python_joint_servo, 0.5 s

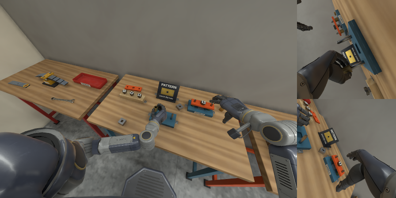R joints 85 46 -73 122 55 -64 -17, 477 -269 188, 42 -5 -91, 79 51 34, 96, tips 15 -12 123, 21 106 124, 4 106 125, -13 107 122, -28 104 102. L joints 51 30 -116 109 -46 -64 0, 480 54 89, 83 47 -30, -50 87 -1, 21, tips 15 -31 124, 21 -66 125, 5 -66 125, -13 -62 121, -28 -64 109. Torso joints 640. Base. Camera 109 17 619, 64 15 -75, 23 -97 0
right.servo_j([1.486, 0.805, -1.267, 2.123, 0.952, -1.125, -0.288])
right.gripper.move(0.096)
right.move_thumb(0.015, -0.012, 0.123)
right.move_index(0.021, 0.106, 0.124)
right.move_middle(0.004, 0.106, 0.125)
right.move_ring(-0.013, 0.107, 0.122)
right.move_little(-0.028, 0.104, 0.102)
left.servo_j([0.883, 0.521, -2.026, 1.901, -0.810, -1.124, -0.009])
left.gripper.move(0.021)
left.move_thumb(0.015, -0.031, 0.124)
left.move_index(0.021, -0.066, 0.125)
left.move_middle(0.005, -0.066, 0.125)
left.move_ring(-0.013, -0.062, 0.121)
left.move_little(-0.028, -0.064, 0.109)
torso.move(0.640)
base.move(0.000, 0.000, 0.000)

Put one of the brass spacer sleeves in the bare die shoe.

left.servo_j([0.908, 0.519, -2.055, 1.847, -0.787, -1.082, 0.059])
left.gripper.move(0.006)
left.move_thumb(0.016, -0.047, 0.119)
left.move_index(0.021, -0.056, 0.122)
left.move_middle(0.004, -0.060, 0.123)
